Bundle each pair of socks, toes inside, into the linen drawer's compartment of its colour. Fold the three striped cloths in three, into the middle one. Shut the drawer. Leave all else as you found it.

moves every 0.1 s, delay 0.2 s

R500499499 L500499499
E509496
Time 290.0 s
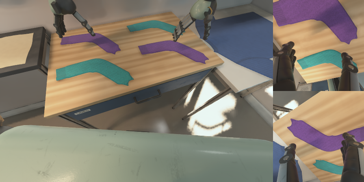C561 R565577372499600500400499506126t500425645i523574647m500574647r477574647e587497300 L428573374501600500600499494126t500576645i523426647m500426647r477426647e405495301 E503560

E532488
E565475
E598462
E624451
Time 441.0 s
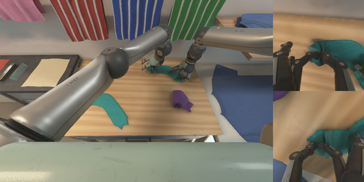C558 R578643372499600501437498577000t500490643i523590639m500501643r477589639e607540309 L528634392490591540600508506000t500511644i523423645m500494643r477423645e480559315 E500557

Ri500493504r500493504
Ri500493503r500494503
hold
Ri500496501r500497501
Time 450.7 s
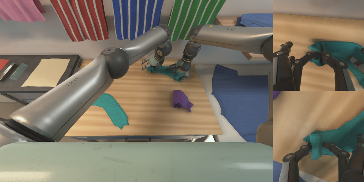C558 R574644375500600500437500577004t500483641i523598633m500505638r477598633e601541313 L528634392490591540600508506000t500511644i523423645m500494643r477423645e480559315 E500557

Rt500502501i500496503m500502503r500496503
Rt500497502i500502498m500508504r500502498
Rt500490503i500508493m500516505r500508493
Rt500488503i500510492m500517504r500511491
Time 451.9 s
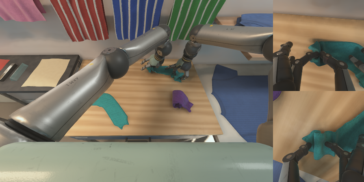C558 R574643376500600500437500577033t500472645i523602629m500524646r477599632e601541313 L528634392490591540600508506000t500511644i523423645m500494643r477423645e480559315 E500557

Rt500525490i500494505m500469484r500494504
Rt500515495i500494505m500485494r500494505
Rt500511497i500494504m500489497r500495504
Rt500507499i500498501m500494500r500500501
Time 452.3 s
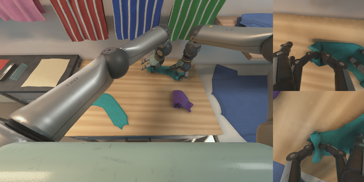C558 R574644375500600499437501577001t500487641i523596635m500506640r477593637e601541313 L528634392490591540600508506000t500511644i523423645m500494643r477423645e480559315 E500557

Rt500495503i500509492m500508505r500510492
Rt500498501i500509493m500503503r500509492
Rt500503500i500501500m500496500r500504496
Rt500507498i500494505m500489496r500497502
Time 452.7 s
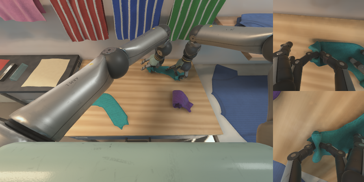C558 R574643375500600500437500577006t500486643i523599632m500509644r477598633e601541313 L528634392490591540600508506000t500511644i523423645m500494643r477423645e480559315 E500557

Rt500510497i500494505m500485494r500494505
R499502498501500501500t500517492i500494504m500476486r500494505
R499502498502500502500t500520490i500497502m500473483r500493505
R499502498503500502500t500525487m500467477r500493504
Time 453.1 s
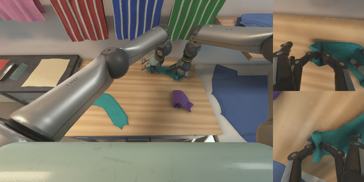C558 R574643375500600500437500577002t500487643i523592638m500506644r477594636e602541313 L528634392490591540600508506000t500511644i523423645m500494643r477423645e480559315 E500557

R499502499503500502500t500525486i500501500m500466476r500493504
R499502499503500502500i500501499r500493504
R499502499502500502500t500525486r500493504
Ri500499501r500494503
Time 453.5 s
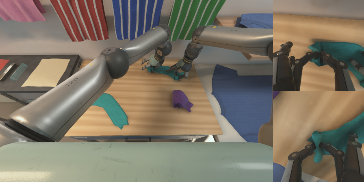C558 R574643375497600504437495577001t500488643i523588640m500506643r477586641e605541311 L528634392490591540600508506000t500511644i523423645m500494643r477423645e480559315 E500557

R499502499501500501500i500496502
Ri500496502r500497501
Ri500498501r500497501
Ri500497501
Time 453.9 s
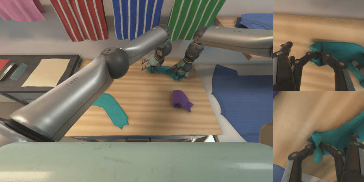C558 R574643375496600505437494577001t500488643i523585642m500507643r477580644e606541310 L528634392490591540600508506000t500511644i523423645m500494643r477423645e480559315 E500557

Ri500497502
hold
Ri500497501
Ri500499500
hold
R498501499i500498501
R496496498i500497501 L498497498
R495488498 L498494497
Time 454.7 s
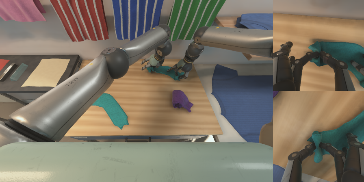C558 R574643375496600505437494577001t500488643i523581644m500507643r477578645e606541310 L528634392490591540600508506000t500511644i523423645m500494643r477423645e480559315 E500557

R496479496 L497490495
R496474494e501485497 L496487493
R494475491 L494487490500500499500
R491476489 L491488489499501498500
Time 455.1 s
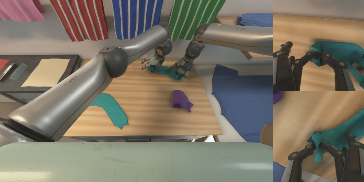C558 R573639374496600505437493577001t500488643i523578645m500507643r477578645e607539308 L528632391490591540600508506000t500511644i523423645m500494643r477423645e478558315 E500557

R486478486 L486489487498501498500e473495511
R481478485499500499500 L480489484498501498500t500486494m500515493e469485512
R475482482498500499500 L474490481497501498500e460479513
R471489481498500499500e494499504 L470492480497501497500t500483492m500520490e458482510
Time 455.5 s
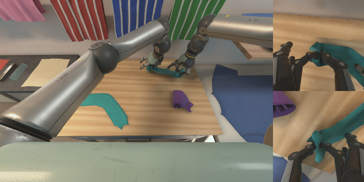C558 R568628369496600505437493577001t500488643i523578645m500507643r477578645e609532306 L523627386493592539600506504000t500511644i523423645m500494643r477423645e464555321 E500557

R470493481498500498500e488493507 L469494480497500497500t500480490m500524487e459487507
R470495481498500498500e483484508 L469494481497500498500t500477487m500528483e461485503
R471497481498500499500e483488508 L469497482497501498500t500475485m500531480e464483501
R472497482498500499500 L471498482497501498500t500472483m500534476e468481500
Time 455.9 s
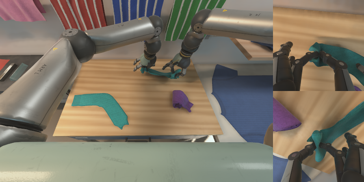C558 R556623361498600503437497577001t500488643i523578645m500507643r477578645e605528308 L511624378497593536600502503000t500511644i523423645m500494643r477423645e445548325 E500557

R473498482 L473498482497500499500e472480498
R473499483499500499500 L474498483496500499500e475478496
R473500483 L473499484496500500500e477478495
R473500482 L472499483496500500500t500475485m500531480e479478494
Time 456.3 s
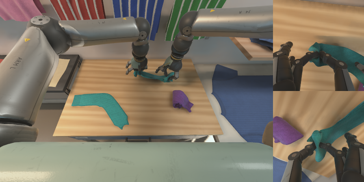C558 R545623354500600501437499578001t500488643i523578645m500506643r477578645e599526311 L499623370499594533600500503000t500511644i523423645m500494643r477423645e432539324 E500557

R473499483e483491506 L472499483496499500500t500475486m500530481r500501500e478481493
R472499482e481489506 L472500483496499500500t500481490i500503501m500523488r500503501e477488493
R472499482e481494506 L472499483497500500500t500487494m500515494e477487492
R472499483 L472499483497500500500i500502501m500514494r500501501e477488491
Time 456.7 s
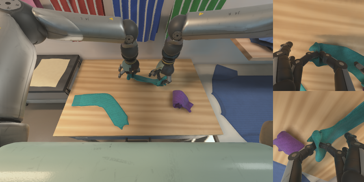C558 R533623346500600500437500577001t500488643i523578645m500506643r477578645e592523314 L488623363499596528600500503000t500511644i523423645m500494643r477423645e422530321 E500557

R473500484 L473499483496500500500i500499500r500499500e475493491
R473500483500501501500 L473499484496500500500
R473500483 L472500484497499500500r500499499
R473499484 L473500484497499500500i500499500r500499499
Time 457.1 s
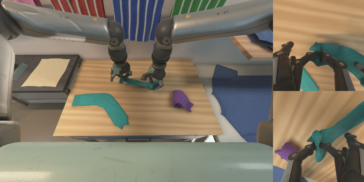C558 R521623339500600500437500578001t500488643i523578645m500506643r477578645e584523317 L476623356500597523600500503000t500511645i523424646m500494643r477424646e411527317 E500557

R472499483 L472499483497500500500
R472500483 L472499484496500500500r500499500
R472500484 L472500484496499500500
R473500485e473499504 L473500485497499500500
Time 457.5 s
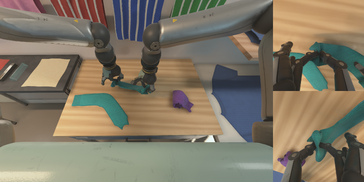C558 R510623333500600500438500578001t500488643i523578645m500506643r477578645e575524320 L464623349500598519600500504000t500511645i523423646m500494643r477423645e399527311 E500557

R473500485 L473499485497500500500
R473500485 L473499485497500500500
R474500485 L473500485496500500500
R473500485 L473500486496500501500
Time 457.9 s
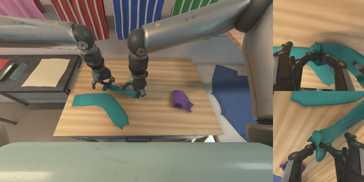C558 R497623326500600500438500578001t500488643i523578645m500506643r477578645e564524321 L452623343500599514600499505000t500511644i523423646m500494643r477423645e388528304 E500557

R474500486 L474500487497499501500
R474500486 L474500486497499500500e482500482
R474500487 L474500487497500500500e481502481
R474501486 L474500487497500500500e482504481
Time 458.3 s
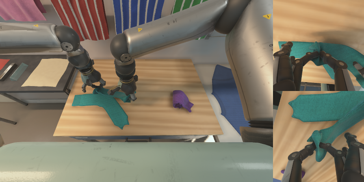C558 R486624320500600500438500578001t500488643i523578645m500506643r477578645e553525322 L440624337500600509600500505000t500511644i523423646m500494643r477423645e379529296 E500557

R475502487501501500500 L475502488497500500500
R476504488501501501500 L475503489497500500500m500515493
R479506490501500502500 L478506490497500501500
R482509492502500502500e481506497 L482509492497500501500
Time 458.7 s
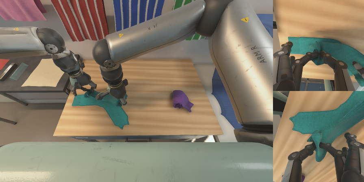C558 R475624315500600500438500578001t500488643i523578645m500506643r477578645e544526321 L430625333500600505600499505000t500511644i523423646m500494644r477423645e373531290 E500557

R486509494e482504496 L486508494497500500500
R489506495501500501500 L489506494
R493504496 L493504496
R497502497 L496502497
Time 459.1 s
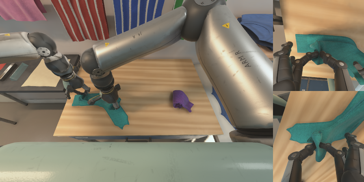C558 R466628312498600502438497579001t500488643i523578645m500506643r477578645e535529319 L421628329500600500600500505000t500511644i523423646m500494644r477423645e368534283 E500557

R500501498
R501500499
hold
hold
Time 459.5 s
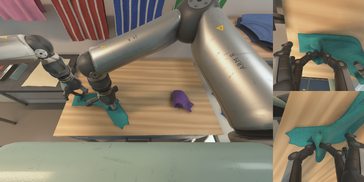C558 R465629311498600502438497579001t500488643i523578645m500506643r477578645e533529319 L419630328500600500600500505000t500511644i523423646m500494644r477423645e367535283 E500557

hold
hold
R502499499 L502499500
R503499499 L503499500
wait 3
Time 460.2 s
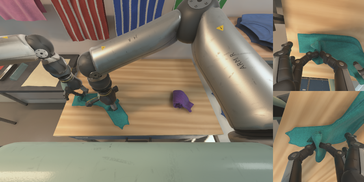C558 R465629311498600502438497579001t500488643i523578645m500506643r477578645e534529319 L419630328500600500600500505000t500511644i523423646m500494644r477423645e368535283 E500557

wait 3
R501501499 L502502499
R501504498 L503504499
R502507497 L504507499
R502508497 L504509500
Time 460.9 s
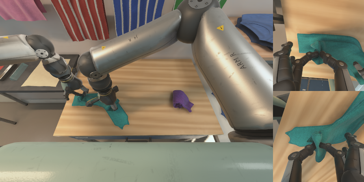C558 R465630311498600502438497579001t500488643i523578645m500506643r477578645e534530320 L420630328500600500600500505000t500511644i523423646m500494644r477423645e368535284 E500557

R502509497 L503510500
R502508497 L503509499
R503508497 L504509498
R503508496501500500500 L503510499
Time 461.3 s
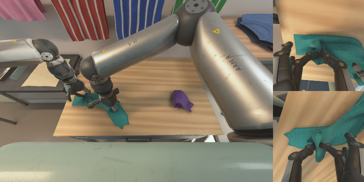C558 R465634310498600502438497579001t500488643i523578645m500506643r477578645e533532320 L421635329500600500600500505000t500511644i523423646m500494644r477423645e369537286 E500557

R503508496501500501500 L503510499
R503508496501500501500 L503509499
R503507497 L502507499
R503504497 L501506499
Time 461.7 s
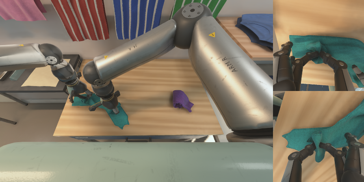C558 R466638309497600503438496579001t500488643i523578645m500506643r477578645e534535321 L422639328500600500600500505000t500511644i523423646m500494644r477423645e370539287 E500557

R502502498
hold
Lt500484492i500500499m500519490
R501499499 Lt500481490m500523487
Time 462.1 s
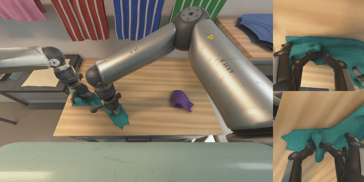C558 R467640309497600504438495579001t500488643i523578645m500506643r477578645e534536321 L422641329500600500600500505000t500511644i523423646m500494644r477423645e370539288 E500557

Lt500478488m500527484
Lt500476486i500499500m500530480
Lt500473484m500534477
Rt500524486 Lt500473483m500534476r500499500
R502499498t500512494i500506497m500480488r500507497 L500500499t500488494i500494497m500518490r500493497
R503498497t500486502i500517491m500512502r500514492 L498500498t500522503i500485491m500480505r500486492
R503498497t500468502i500518489m500535503r500519489 L497500498t500543502i500481489m500451504r500480487e501497500
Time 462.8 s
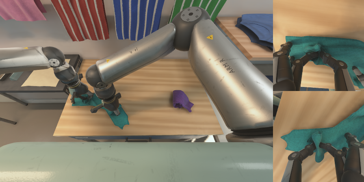C558 R467640308497600504438495579001t500488643i523579644m500507643r477579645e534536321 L422641329500600500600500505000t500511644i523421645m500494643r477421645e370540288 E500557

R502498497t500464502i500515490m500541503r500514491 L497500499t500546501i500484489m500444502r500482487e500497500
R502498497t500473500m500531501r500512491 L498500499t500550495i500488491m500456497r500488491
R503499496t500487500i500506495m500513500r500508494 L498501499t500541492i500495496m500469495r500493495
R503499496 L498501499t500530490m500492498
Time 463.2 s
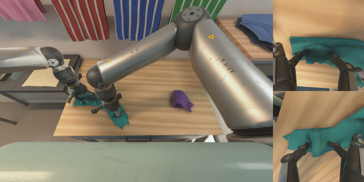C558 R468640307497600504438495578066t500458645i523596635m500542647r477597634e534536321 L420642329500600500600500505086t500550647i523402634m500446647r477401632e369539287 E500557

R503499497 L498499498t500518493i500497497m500503501
R503499497i500504496 L498498498t500499501
R503499496 L497499499t500487505m500505501
R503499496 L497499499t500484506r500498498
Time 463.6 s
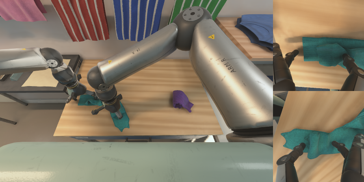C558 R469639306497600504438495579074t500453645i523598633m500545647r477601630e535536321 L419642328500600500600500505119t500576639i523398630m500439646r477399630e369540286 E500557

R503500497i500502498 L498499499
R503500496i500505496 L498499499
R503499496 L498499499t500496501
R502499497 L497499499t500496501
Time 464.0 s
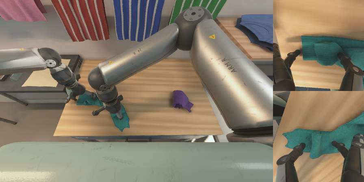C558 R470640305497600504438495579074t500453645i523597634m500545647r477601630e535536321 L418642328500600500600500505103t500562644i523397629m500441646r477399631e368540285 E500557

R502499497 L497499499
R503499496i500502498 L498499499t500496500
R503499496 L498499499t500497500
R503500497 L497499499
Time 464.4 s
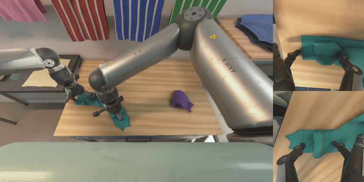C558 R470639304497600504438495579074t500453645i523601630m500545647r477601630e535536321 L416642328500600500600500505101t500560645i523397629m500441646r477399631e367540284 E500557

R503500497i500502498 L497499499
L498498499
L498496499
Ri500503497 L498494499t500501500
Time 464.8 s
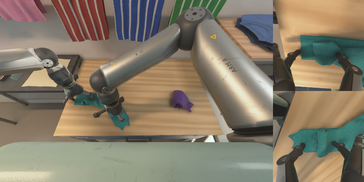C558 R471640303497600504438495579074t500453645i523601631m500545647r477601630e536536321 L415642328500600500600500505099t500558645i523397629m500441646r477399631e366540283 E500557

L498494499
L497494499
L497494499t500501500
L498494499
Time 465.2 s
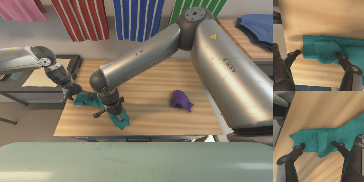C558 R471640303497600504438495579074t500453645i523601631m500545647r477601630e536536321 L413640328500600500600500505100t500559645i523397629m500441646r477399631e366540281 E500557

L498495499
L498495499
L498494499
hold
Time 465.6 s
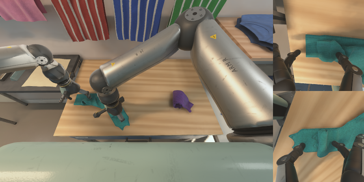C558 R471640303497600504438495579074t500453645i523601631m500545647r477601630e536536321 L412638328500600500600500505100t500559645i523397629m500441646r477399631e365539280 E500557

hold
hold
L501498499499498500500m500501500
L500497499499496500500t500499500m500503500r500498498
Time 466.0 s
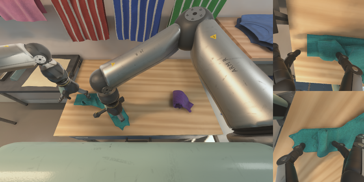C558 R471640303497600504438495579074t500453645i523601631m500545647r477601630e536536321 L412637328500600500600500505100t500559645i523397629m500441646r477399631e365539279 E500557

R501499498 L500495499500493500500t500496500i500501501m500507501r500499499
R501499498501499501500 L500493499501491500500t500499500i500500501m500502500r500498498
R501499498 L500491499500488501500t500498500m500502500r500498498
R501500498 L500490500500485501500t500492501i500503503m500513501r500499499
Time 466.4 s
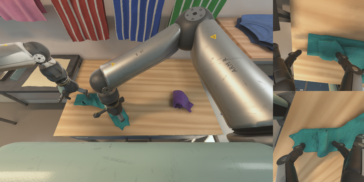C558 R471640303497600504438495578074t500453645i523601631m500545647r477601630e536536321 L411636328501600500599499513095t500558645i523397629m500445647r477400631e365539279 E500557

L500491501500484500500t500501500i500501500m500501500r500498498
R501500498500499500500 L499493500500484500500t500498500i500499499m500502500
L498495499500484500500t500498499m500499499
R502499497500499500500 L499497499500484500500t500496500m500503500
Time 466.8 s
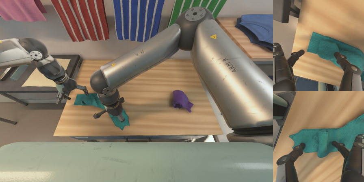C558 R471640303496600504437494578074t500453645i523601631m500545647r477601630e536536321 L411632328500600500593500537088t500555645i523400632m500450647r477400632e364538278 E500557

L500499499500484501500t500496500m500503500e500499501
R501500498500499500500 L500500499500484501500t500495500m500504500
R501500498 L499499500500484500500
L498499499500484500500m500504500
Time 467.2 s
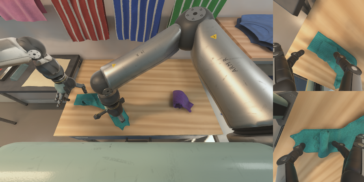C558 R472640302496600504436494577074t500453645i523601631m500545647r477601630e536536322 L410632328500600499581500559081t500551645i523399631m500453647r477400632e364538278 E500557

R501499498500499500500 L498499499500484501500t500497500
L499500499500484501500m500504500
R502500498 L499500499500484500500t500497500e501497500
Re499497499 L498500499500485500500t500496500m500504500
